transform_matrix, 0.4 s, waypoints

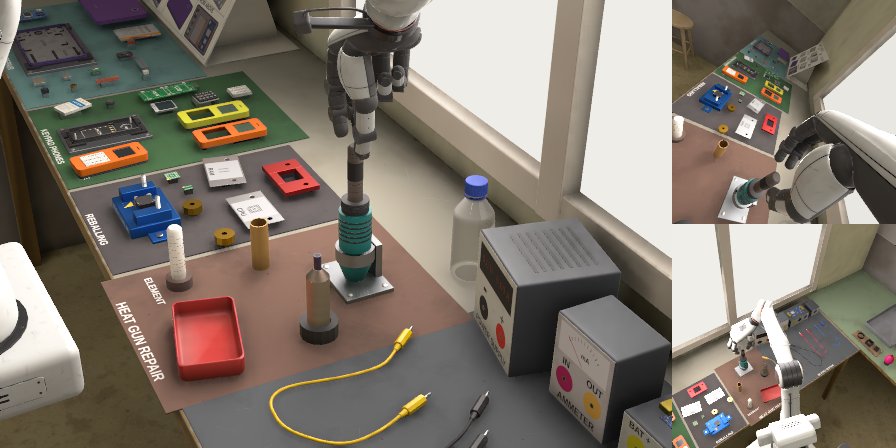R 585 -90 232, 0 0 -100, 27 96 0, 42, tips 22 35 177, 34 98 178, 9 98 178, -14 57 94, -30 55 85. Camera -26 -1166 844, 41 75 -52, 88 -48 -1
matrix: -0.964 0.266 0.004 0.585 0.266 0.964 0.000 -0.090 -0.004 0.001 -1.000 0.232; gripper: 0.042; thumb: 0.022 0.035 0.177; index: 0.034 0.098 0.178; middle: 0.009 0.098 0.178; ring: -0.014 0.057 0.094; little: -0.030 0.055 0.085

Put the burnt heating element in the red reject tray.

matrix: -0.966 0.259 -0.008 0.585 0.259 0.966 0.001 -0.091 0.008 -0.001 -1.000 0.208; gripper: 0.029; thumb: 0.022 0.040 0.177; index: 0.034 0.091 0.178; middle: 0.009 0.091 0.178
